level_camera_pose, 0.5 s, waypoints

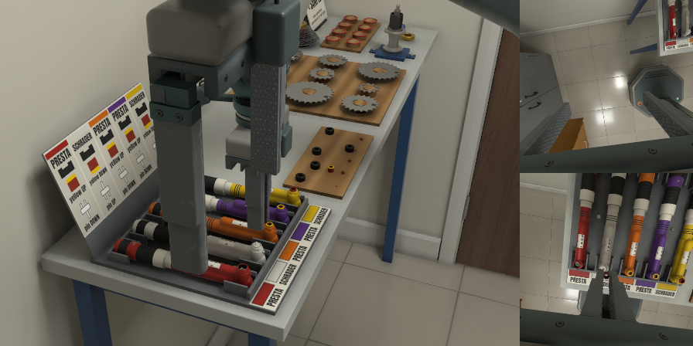R 2 594 829, 0 100 0, 36 0 93, 11. L -20 290 426, 0 100 0, 38 0 92, 128. Base. Camera 1542, 0 53 85, 100 -1 0
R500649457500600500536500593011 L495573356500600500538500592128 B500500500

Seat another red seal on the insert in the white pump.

R500652456500600500537500593000
